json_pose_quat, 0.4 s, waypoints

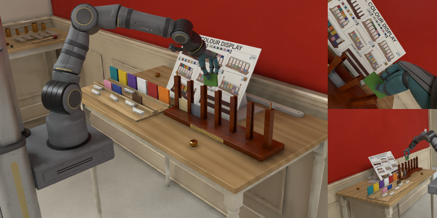R 538 -194 987, 6 -12 -99, 100 2 6, 4, tips 13 33 104, 18 50 106, 3 49 106. Base. Camera -407 -1139 1461, 56 72 -41, 78 -63 -5
{"arm": {"position": [0.538, -0.194, 0.987], "rotation": [0.064, 0.701, 0.710, -0.021], "gripper": 0.004, "thumb": [0.013, 0.033, 0.104], "index": [0.018, 0.050, 0.106], "middle": [0.003, 0.049, 0.106]}, "base": [0.000, 0.000, 0.000]}

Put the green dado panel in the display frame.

{"arm": {"position": [0.540, -0.192, 0.978], "rotation": [0.061, 0.691, 0.720, -0.006], "gripper": 0.000, "thumb": [0.013, 0.042, 0.101], "index": [0.017, 0.045, 0.105], "middle": [0.003, 0.045, 0.104]}}
